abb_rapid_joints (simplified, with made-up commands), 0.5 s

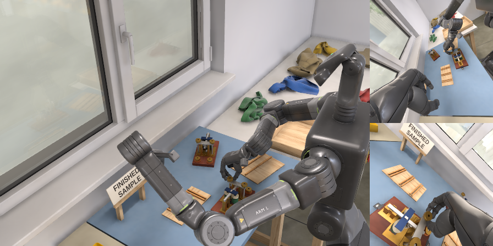R joints 61 19 -85 122 26 -104 91, 364 4 97, 1 0 -100, 100 0 1, 11, tips 10 31 123, 25 61 125, 6 53 123, -10 43 56, -22 42 51. L joints 68 53 -21 78 97 -114 -49, 449 378 344, 0 -1 -100, -26 97 -1, 17, tips 15 -24 124, 15 -69 126, 7 -43 74, -10 -40 66, -21 -40 59. Torso joints 369. Base. Camera -119 1156 1167, 43 -72 -54, -87 -49 -4
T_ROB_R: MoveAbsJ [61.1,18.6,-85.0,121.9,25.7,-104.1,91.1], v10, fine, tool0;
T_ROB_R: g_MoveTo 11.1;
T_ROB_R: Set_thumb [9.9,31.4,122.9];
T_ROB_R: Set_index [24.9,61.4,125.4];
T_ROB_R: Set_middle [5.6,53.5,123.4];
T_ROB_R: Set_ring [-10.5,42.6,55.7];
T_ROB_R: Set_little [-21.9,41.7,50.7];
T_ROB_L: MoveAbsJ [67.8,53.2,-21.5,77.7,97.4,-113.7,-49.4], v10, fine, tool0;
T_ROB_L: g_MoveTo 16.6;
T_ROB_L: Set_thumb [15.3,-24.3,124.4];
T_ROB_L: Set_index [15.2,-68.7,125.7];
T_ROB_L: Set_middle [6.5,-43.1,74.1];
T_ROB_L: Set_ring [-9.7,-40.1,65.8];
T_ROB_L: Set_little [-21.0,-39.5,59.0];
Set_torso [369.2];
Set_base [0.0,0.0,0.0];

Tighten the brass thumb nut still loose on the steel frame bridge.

T_ROB_R: MoveAbsJ [61.0,18.1,-84.9,121.7,26.1,-103.7,91.0], v10, fine, tool0;
T_ROB_R: g_MoveTo 14.7;
T_ROB_R: Set_thumb [9.8,29.1,122.6];
T_ROB_R: Set_index [23.7,64.0,125.3];
T_ROB_R: Set_middle [5.0,55.1,123.2];
T_ROB_R: Set_ring [-10.2,42.6,55.5];
T_ROB_R: Set_little [-21.4,41.3,50.7];
T_ROB_L: MoveAbsJ [67.8,53.2,-21.5,77.6,97.3,-113.7,-49.5], v10, fine, tool0;
T_ROB_L: g_MoveTo 16.9;
T_ROB_L: Set_thumb [15.4,-24.1,124.4];
T_ROB_L: Set_index [15.2,-68.4,125.6];
T_ROB_L: Set_middle [6.5,-43.3,73.5];
T_ROB_L: Set_ring [-9.8,-40.3,65.4];
T_ROB_L: Set_little [-20.7,-39.5,59.1];
Set_base [0.1,0.1,0.0];
